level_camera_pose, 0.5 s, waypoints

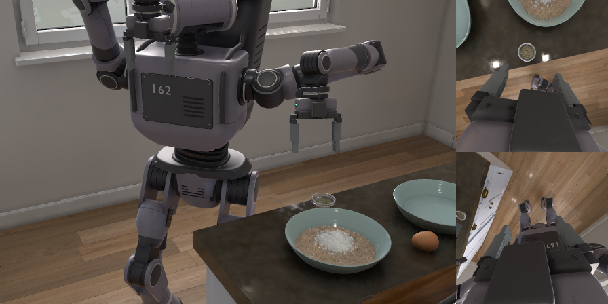R -186 356 1267, 0 100 0, -95 0 30, 94. L 229 540 1204, 4 95 -30, -100 1 -9, 94. Camera 689, 1 42 91, 100 -2 0
R453589567500600500405500530094 L557635551504595470400501491094

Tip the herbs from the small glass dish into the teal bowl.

L561651545507593463402500481094
